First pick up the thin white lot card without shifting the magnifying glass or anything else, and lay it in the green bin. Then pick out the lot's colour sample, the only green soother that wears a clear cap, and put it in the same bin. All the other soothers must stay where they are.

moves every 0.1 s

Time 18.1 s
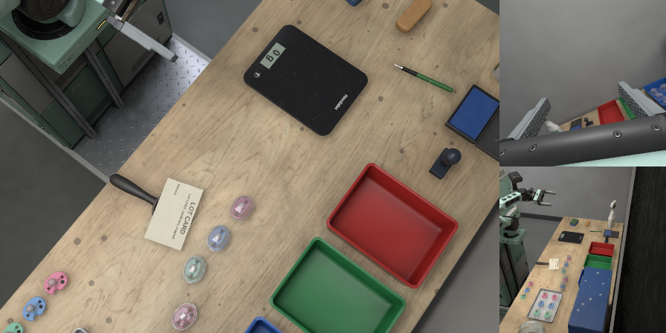C575 R487653337583507444445531422110e365658327

R500499501500500500478
R499505500501502501500
R497515497503504502500
R496526493506508504500
R495535489508511506495
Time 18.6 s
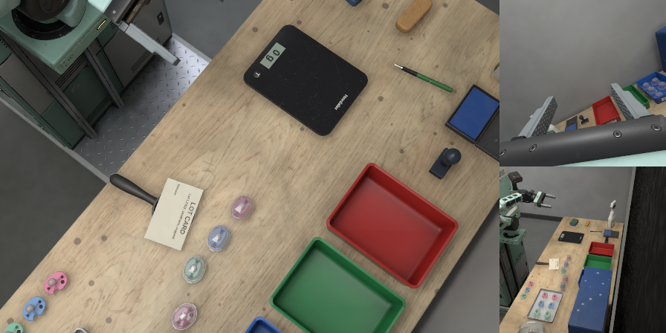C575 R486660334578513439438533428085e366656328

R496539486510513507500
R496542484511514508500e514482509
R496543483511515508500e517481510
R496544484511515508500e520482509
R496546485511514508500e523484506
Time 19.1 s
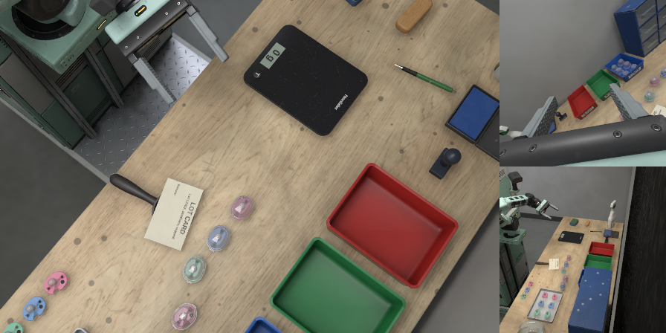C575 R484682326559534427420534451085e373649332

R494548486511514508500
R492551487511515509500
R491552488511515508500
R489553489511515508500
R486555490511514508500
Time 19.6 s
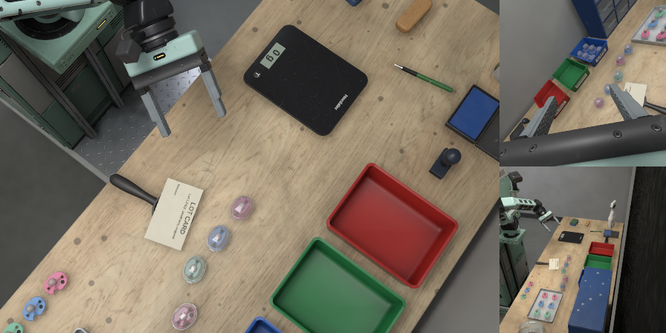C575 R480708319534555423406529479085e387643332

R483555492511514508500
R481556494512514508500
R481555495512515508500
R483553494511515508500
R485550493511514508500e526524476
